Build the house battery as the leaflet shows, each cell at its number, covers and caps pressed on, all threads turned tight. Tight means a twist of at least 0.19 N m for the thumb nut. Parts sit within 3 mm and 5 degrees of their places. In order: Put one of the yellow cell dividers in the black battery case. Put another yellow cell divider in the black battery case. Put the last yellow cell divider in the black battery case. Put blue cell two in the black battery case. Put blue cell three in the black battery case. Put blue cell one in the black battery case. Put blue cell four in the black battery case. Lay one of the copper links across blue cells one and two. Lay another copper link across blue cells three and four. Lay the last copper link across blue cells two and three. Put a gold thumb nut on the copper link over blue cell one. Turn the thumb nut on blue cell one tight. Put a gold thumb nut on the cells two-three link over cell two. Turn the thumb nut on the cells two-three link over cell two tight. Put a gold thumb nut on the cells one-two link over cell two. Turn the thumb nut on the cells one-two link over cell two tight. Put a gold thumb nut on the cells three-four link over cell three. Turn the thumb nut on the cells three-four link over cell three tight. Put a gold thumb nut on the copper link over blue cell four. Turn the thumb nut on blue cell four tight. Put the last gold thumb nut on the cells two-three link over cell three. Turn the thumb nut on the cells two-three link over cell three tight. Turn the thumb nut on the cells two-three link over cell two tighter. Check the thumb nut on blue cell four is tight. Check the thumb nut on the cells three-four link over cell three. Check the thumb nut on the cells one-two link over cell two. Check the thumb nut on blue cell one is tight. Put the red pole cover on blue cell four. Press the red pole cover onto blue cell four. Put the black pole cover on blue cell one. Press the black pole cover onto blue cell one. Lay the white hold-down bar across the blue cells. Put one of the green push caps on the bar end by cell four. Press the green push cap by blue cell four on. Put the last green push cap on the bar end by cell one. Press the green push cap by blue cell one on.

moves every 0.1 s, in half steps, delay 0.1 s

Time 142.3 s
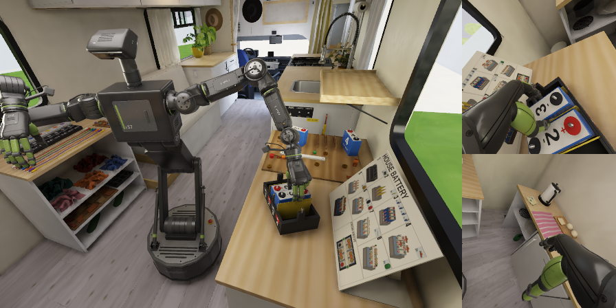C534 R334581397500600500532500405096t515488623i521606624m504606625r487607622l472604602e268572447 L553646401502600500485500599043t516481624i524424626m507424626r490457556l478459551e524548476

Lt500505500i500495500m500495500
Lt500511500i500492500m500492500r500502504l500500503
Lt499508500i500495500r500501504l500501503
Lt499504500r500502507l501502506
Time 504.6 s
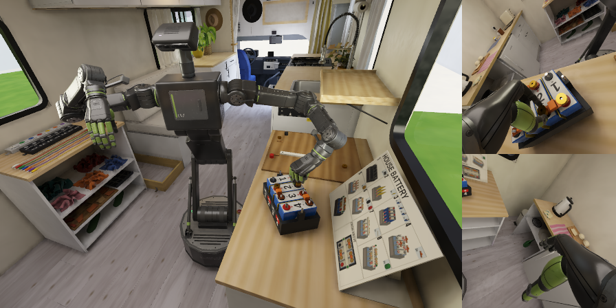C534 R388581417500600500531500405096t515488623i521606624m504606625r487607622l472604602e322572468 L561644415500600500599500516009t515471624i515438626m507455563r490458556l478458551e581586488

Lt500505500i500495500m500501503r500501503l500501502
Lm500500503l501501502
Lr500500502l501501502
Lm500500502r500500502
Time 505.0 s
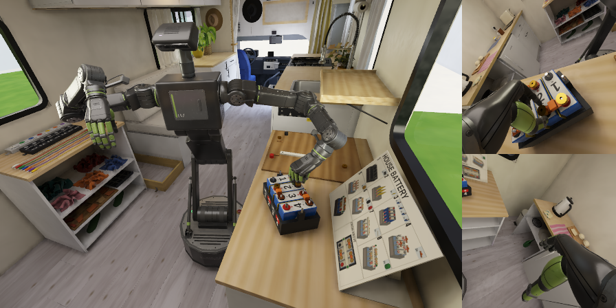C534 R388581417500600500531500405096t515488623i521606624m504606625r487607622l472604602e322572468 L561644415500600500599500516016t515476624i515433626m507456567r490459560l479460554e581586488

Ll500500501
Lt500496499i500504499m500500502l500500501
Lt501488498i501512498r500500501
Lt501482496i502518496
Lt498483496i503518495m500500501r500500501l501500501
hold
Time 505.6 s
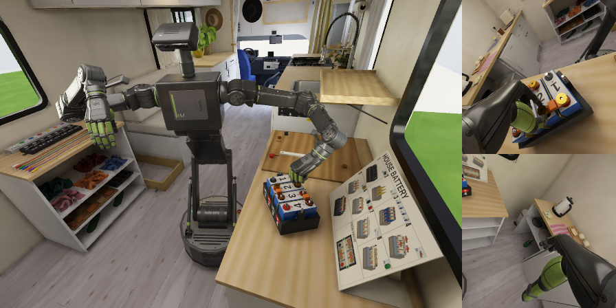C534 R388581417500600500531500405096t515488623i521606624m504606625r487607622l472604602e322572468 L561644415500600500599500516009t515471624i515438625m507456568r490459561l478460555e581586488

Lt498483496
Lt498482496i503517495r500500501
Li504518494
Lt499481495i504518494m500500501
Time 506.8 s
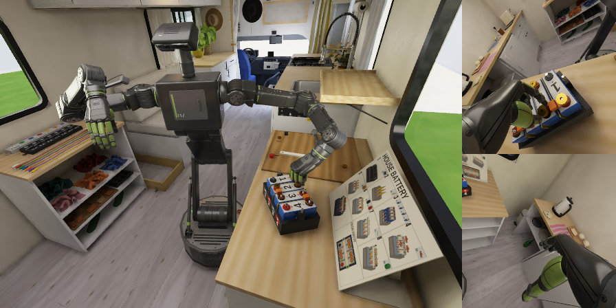C534 R388581417500600500531500405096t515488623i521606624m504606625r487607622l472604602e322572468 L561644414500600500599500516003t499467624i530442626m507456570r490459563l479460556e581586488

Lt511507500i490493500
Lt514507500i487494500
Lt511502500i490499500
Lt506493499i496507499
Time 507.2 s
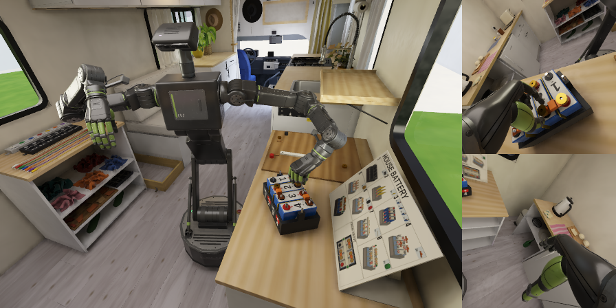C534 R388581418500600500531500405096t515488623i521606624m504606625r487607622l472604602e322572468 L561644415500600500599500516015t511474625i518434626m507456570r490459563l479460556e581586488

Lt503485497i500516497
Lt502482495i502518495
Lt498483496i502517495
Lt498483495i503517494
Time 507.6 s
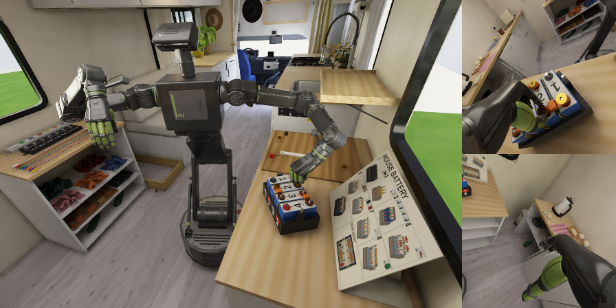C534 R388581417500600500531500405096t515488623i521606624m504606625r487607622l472604602e322572468 L561644415500600500599500516009t514471624i515438626m507456570r490459563l479460556e581586488

Li504517494
Lt498482495i504518494
Lt499481496i504518494
Lt500480496
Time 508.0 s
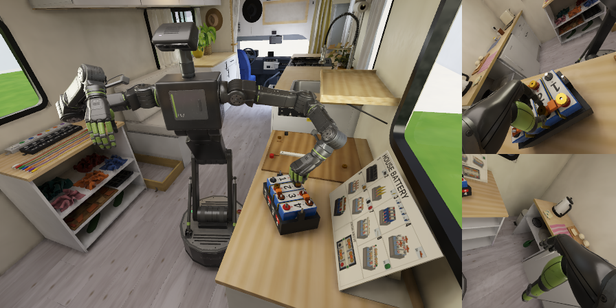C534 R388581418500600500531500405096t515488623i521606624m504606625r487607622l472604602e322572468 L561644415500600500599500516008t511470624i518438626m507456570r490459563l479460556e581586488

Lt501480496i501519494
Lt502480496i499519494
hold
Lt496498499i504502499
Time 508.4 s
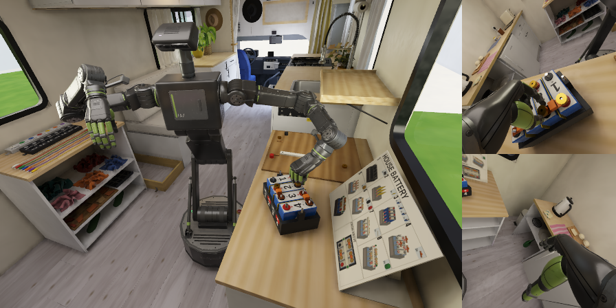C534 R388581418500600500531500405096t515488623i521606624m504606625r487607622l472604602e322572468 L561644415500600500599500516003t505466625i526441626m507456570r490459563l479460556e581586488

Lt495501500i505499500
Lt496503500i503498499
Lt501505500i498496500
Lt508507500i492493500
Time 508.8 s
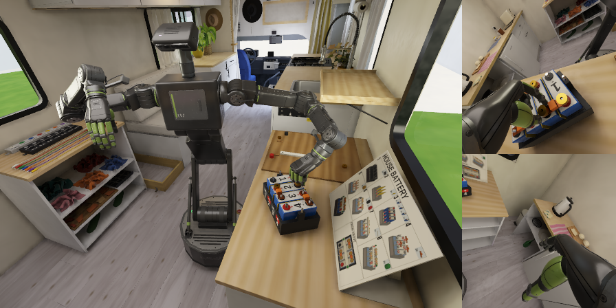C534 R388581417500600500531500405096t515488623i521606624m504606625r487607622l472604602e322572468 L561644414500600500599500516004t499468625i530441626m507456570r490459563l479460556e581586488

Lt513507500i487493500
Lt512504500i488497500
Lt508497499i494504499
Lt504488497i499513497
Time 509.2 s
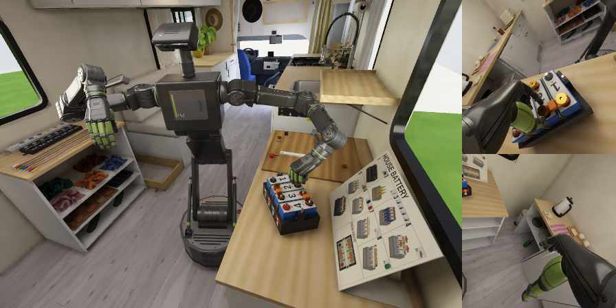C534 R388581418500600500531500405096t515488623i521606624m504606625r487607622l472604602e322572468 L561644415500600500599500516014t513474625i516434626m507456570r490459563l479460556e581586488

Lt503482496i502518495
Lt498483496i502518495
Li503517495
Lt498483495
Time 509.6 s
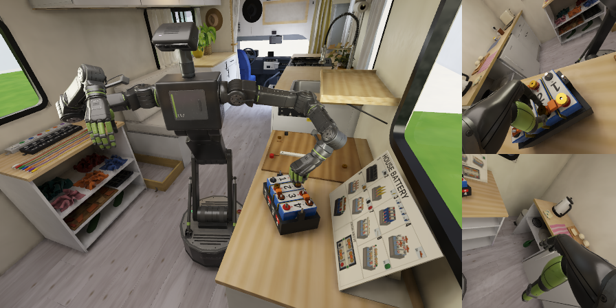C534 R388581417500600500531500405096t515488623i521606624m504606625r487607622l472604602e322572468 L561644415500600500599500516009t513471624i516438626m507456570r490459563l479460556e581586488

Lt499482495i504518494
Lt499481496
Lt500481496i503518494
Lt501480496i502519494
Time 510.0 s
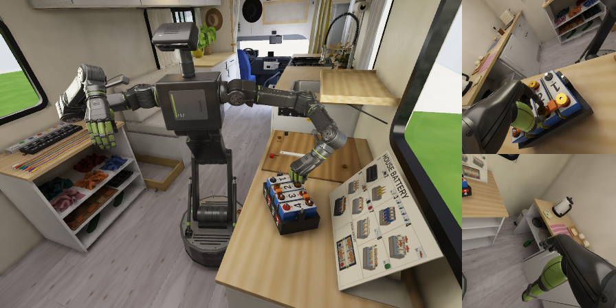C534 R388581418500600500531500405096t515488623i521606624m504606625r487607622l472604602e322572468 L561644415500600500599500516008t510470624i520438626m507456570r490459563l479460556e581586488

Lt502480496
Li498519493
Lt497498500i502503500
Lt495501500i502500500
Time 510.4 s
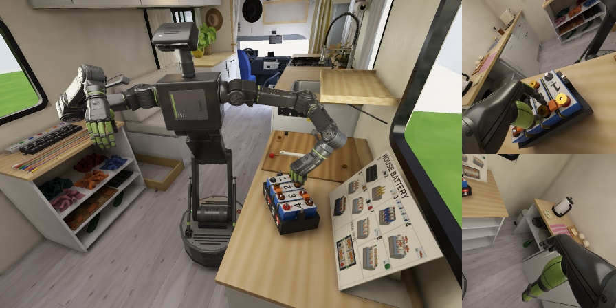C534 R388581417500600500531500405096t515488623i521606624m504606625r487607622l472604602e322572468 L561644415500600500599500516001t504465624i528443626m507456570r490459563l479460556e581586488

Lt495502500i502498500
Lt499504500i500496499
Lt506507500i495493500
Lt512508500i489492500
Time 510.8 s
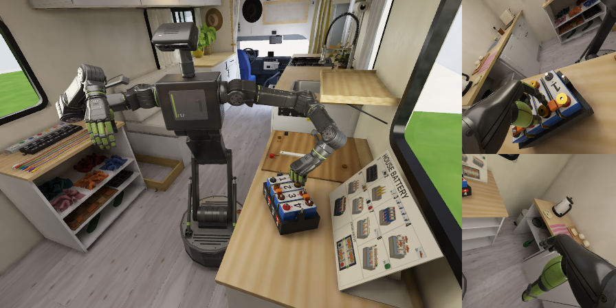C534 R388581417500600500531500405096t515488623i521606624m504606625r487607622l472604602e322572468 L561644414500600500599500516004t499468625i530441626m507456570r490459563l479460556e581586488

Lt513506500i487495500
Lt509500499i491501499
Lt505491498i496509498
Lt503484496i501516496
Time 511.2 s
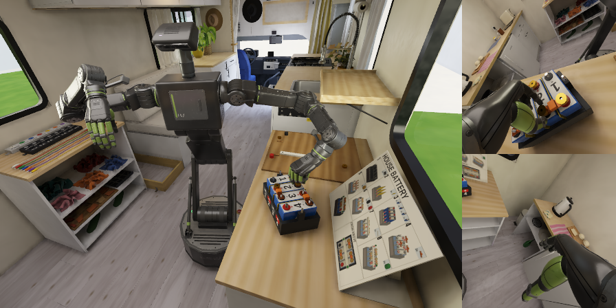C534 R388581417500600500531500405096t515488623i521606624m504606625r487607622l472604602e322572468 L561644415500600500599500516013t514473624i516435625m507456570r490459563l479460556e581586488

Lt502482496i502518496
Lt499483496i503518495
Lt498483496
Li504518494
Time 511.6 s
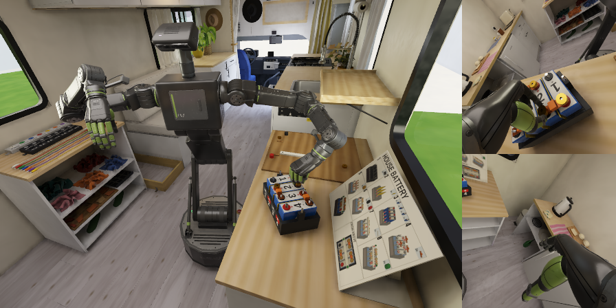C534 R388581418500600500531500405096t515488623i521606624m504606625r487607622l472604602e322572468 L561644415500600500599500516009t513471624i516438626m507456570r490459563l479460556e581586488

Lt499482495
Lt499481496i504518494
Lt499480496i502519494
Lt500480496i501519494
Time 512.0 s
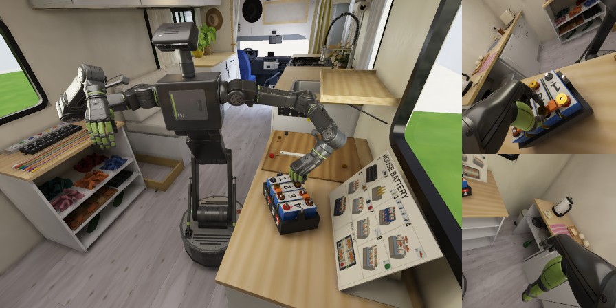C534 R388581417500600500531500405096t515488623i521606624m504606625r487607622l472604602e322572468 L561644415500600500599500516007t510470625i522439626m507456570r490459563l479460556e581586488

Lt501480496i499519494
hold
Lt493498499i504502499
Lt492500499i504499499
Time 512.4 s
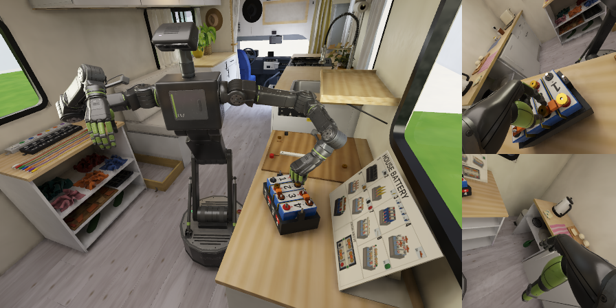C534 R388581418500600500531500405096t515488623i521606624m504606625r487607622l472604602e322572468 L561644415500600500599500516003t505467625i527442626m507456570r490459563l479460556e581586488

Lt495502499i503498499
Lt502506500i497495500
Lt509508500i491493500
Lt513507500i487493500
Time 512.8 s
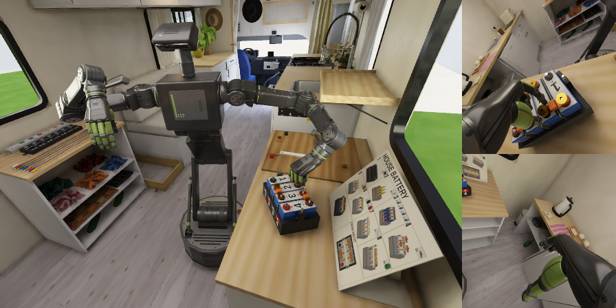C534 R388581417500600500531500405096t515488623i521606624m504606625r487607622l472604602e322572468 L561644415500600500599500516010t503471625i526437626m507456570r490459563l479460556e581586488

Lt512503500i490498500
Lt507495499i495505499
Lt504486497i500514497
Lt502482496i502518496
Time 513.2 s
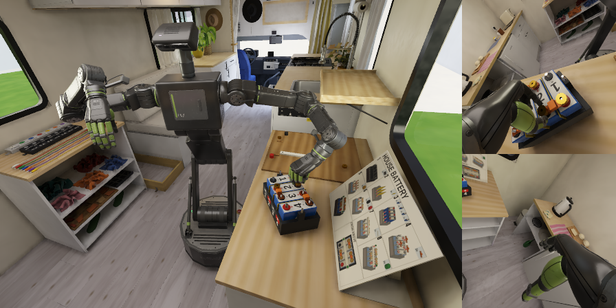C534 R388581417500600500531500405096t515488623i521606624m504606625r487607622l472604602e322572468 L561644415500600500599500516011t515472624i516436625m507456570r490459563l479460556e581586488

Lt498483496i502517495
hold
L499498503t498483495i503517494
Lt498482495
Lt498481495i504518494
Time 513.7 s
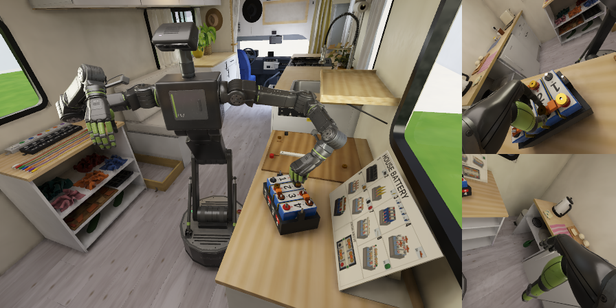C534 R388581418500600500531500405096t515488623i521606624m504606625r487607622l472604602e322572468 L561644415500600500599500516009t514471625i516438626m507456570r490459563l479460556e581586488

Lt497480496
Lt498480496i503519494
Lt499479496
Li498520494
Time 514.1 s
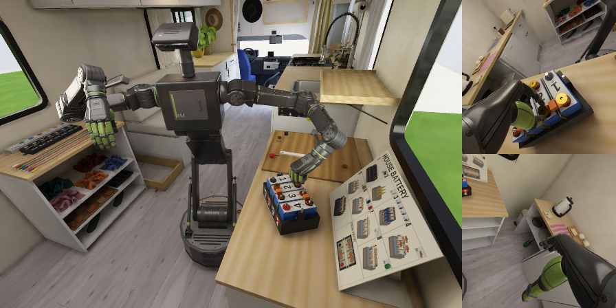C534 R388581417500600500531500405096t515488623i521606624m504606625r487607622l472604602e322572468 L561644414500600500599500517007t511469626i525439626m507456570r490459563l479460556e581586488

Lt501485497i497515495
Lt495492498i499508497
Lt491498498i504500499
Lt490500498i503498499
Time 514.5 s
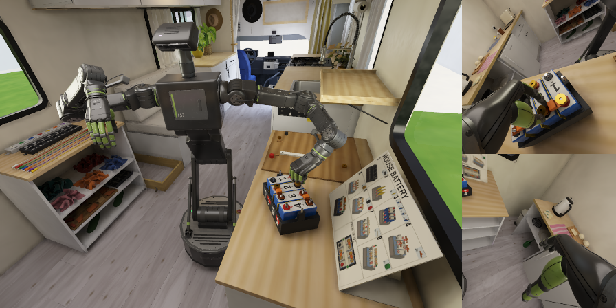C534 R388581418500600500531500405096t515488623i521606624m504606625r487607622l472604602e322572468 L561644415501600500599500516005t507469626i528442626m507456570r490459563l479460556e581586488

Lt497503499i499495500
Lt506507500i492492500
Lt513507500i488493500
Lt501500500i499500500
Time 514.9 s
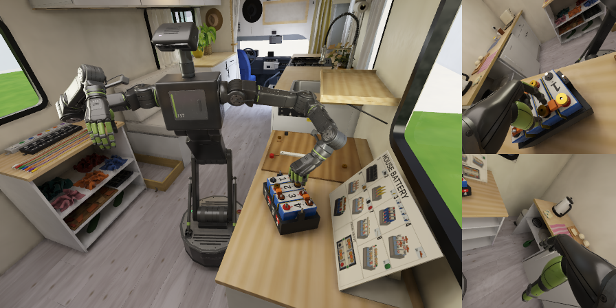C534 R388581417500600500531500405096t515488623i521606624m504606625r487607622l472604602e322572468 L561644415500600500599500516011t505472625i525436626m507456570r490459563l479460556e581586488

Lt499499500i502501500m500500501r500500501l500500501
Lt504500500i497498500m499501504r500500502l500500502
Lt509502500i492496500m499501504
Lt508506500i493494500r500500502l500500502
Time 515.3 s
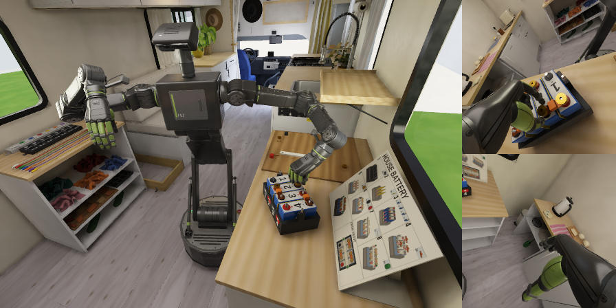C534 R388581417500600500531500405096t515488623i521606624m504606625r487607622l472604602e322572468 L561644415500600500599500516013t510473625i521434626m506457572r490459564l479460557e581586488

Li496495500r500500502
Ll500501501
hold
hold
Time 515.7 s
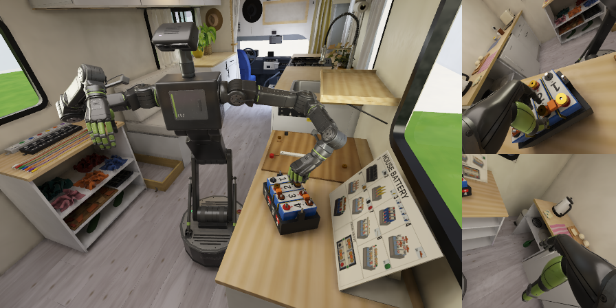C534 R388581417500600500531500405096t515488623i521606624m504606625r487607622l472604602e322572468 L561644415500600500599500516021t515478625i515428626m506457574r490459566l478461559e581586488

Ll500501501
L499496503
L499492503
L499480503
L499448503
L499428503
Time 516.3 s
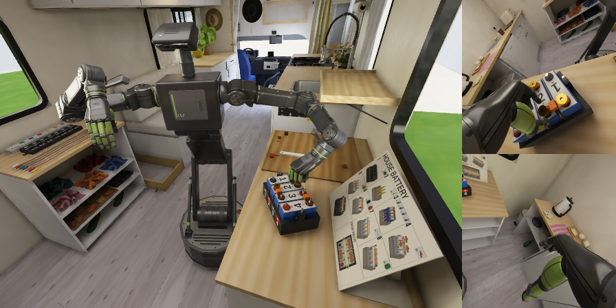C534 R388581417500600500531500405096t515488623i521606624m504606625r487607622l472604602e322572468 L561641415500600500599500516021t515478625i515428626m506457574r490459566l478461560e581586488

L497450503
hold
hold
hold
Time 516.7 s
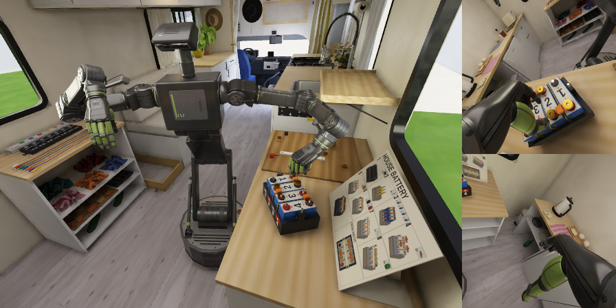C534 R388581418500600500531500405096t515488623i521606624m504606625r487607622l472604602e322572468 L561633415500600500599500516021t515478625i515428626m506457574r490459566l478461560e581586488

hold
L512502509500490500500t500502500i500497500
L524508519500480500500
L536514529500472500500
L545518535500466500500
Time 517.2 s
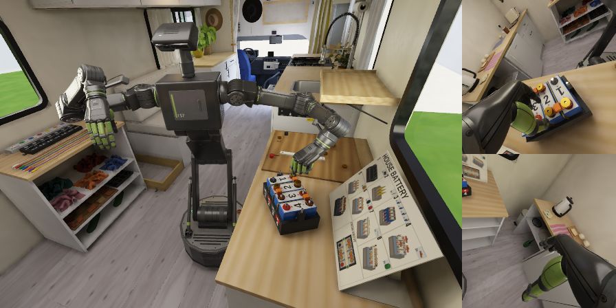C534 R388581417500600500531500405096t515488623i521606624m504606625r487607622l472604602e322572468 L564634416500600500597500523023t515480625i515426626m506457574r490459566l478461560e580591491

L545518537500462500500
L545518535502462499500e485534546
L546518534502464499500e485526546
L546518534501464497500e483526542
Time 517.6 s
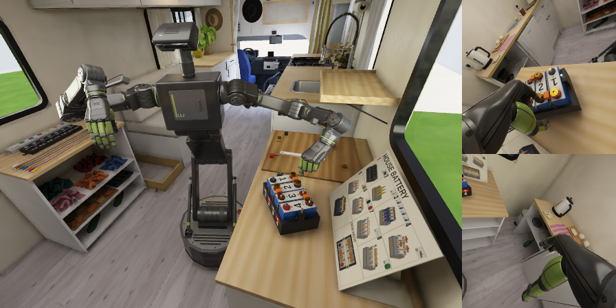C534 R388581418500600500531500405096t515488623i521606624m504606625r487607622l472604602e322572468 L575639425500600501585500552024t515480625i515425626m506457574r490459566l478461560e575603504

L546518534499462498500e481526541
L545516535500464500500
L545518535500464500500
L546518534501464497500
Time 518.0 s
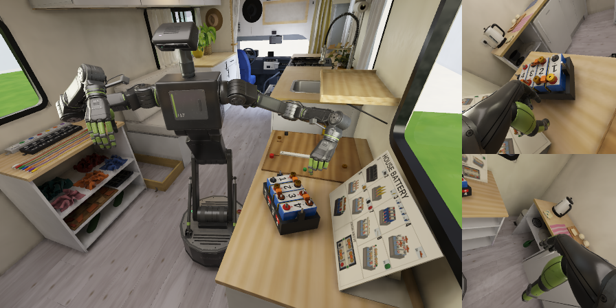C534 R388581418500600500531500405096t515488623i521606624m504606625r487607622l472604602e322572468 L586643433499600501568500574024t515480625i515425626m506457574r490459566l478461560e571609513

L546518532501464497500
L544518533500462500500
L545518535500462500500
L546518534500464500500
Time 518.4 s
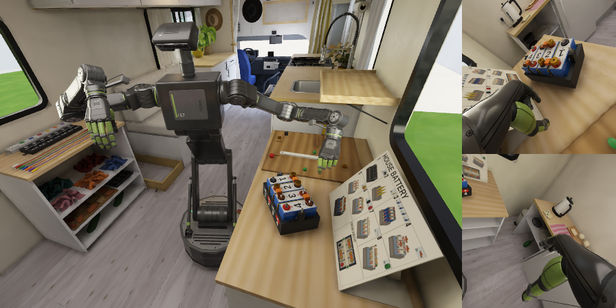C534 R388581418500600500531500405096t515488623i521606624m504606625r487607622l472604602e322572468 L596648440500600501544499590024t515480625i515425626m506457574r490459566l478461560e566612519

L546518534500464500500
L546518532501462497500
L546516532501462497500
L546518534500464500500
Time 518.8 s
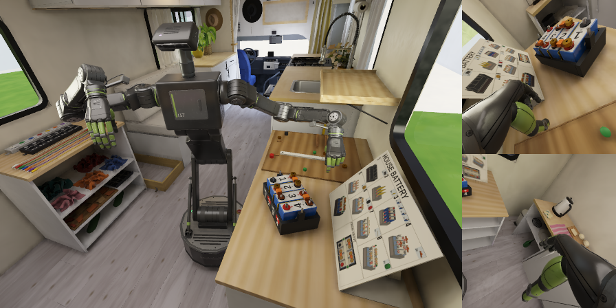C534 R388581418500600500531500405096t515488623i521606624m504606625r487607622l472604602e322572468 L606652448500600502517498598024t515480625i515425626m506457574r490459566l478461560e563615524

L546518534500464500500
L546518532499464498500
L546518532499462498500e491502516
L544518533502462499500e492502513
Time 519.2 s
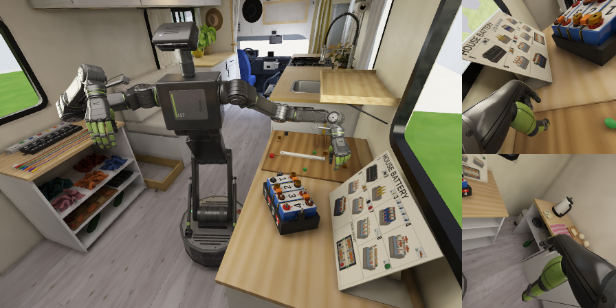C534 R388581418500600500531500405096t515488623i521606624m504606625r487607622l472604602e322572468 L617657456500600501490499599024t515480625i515425626m506457574r490459566l478461560e560616526

L546516532502462499500e494504506
L546516532499464498500
L546518534499464498500
L546518532500462500500
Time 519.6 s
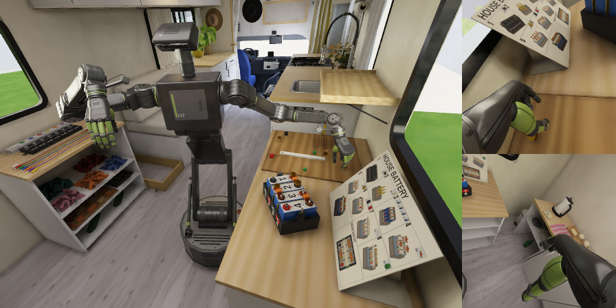C534 R388581418500600500531500405096t515488623i521606624m504606625r487607622l472604602e322572468 L626660462500600501465499594024t515480625i515425626m506457574r490459566l478461560e559617527

L546518532502462499500
L544516533502464499500
L537512527499470498500
L529510521499476498500
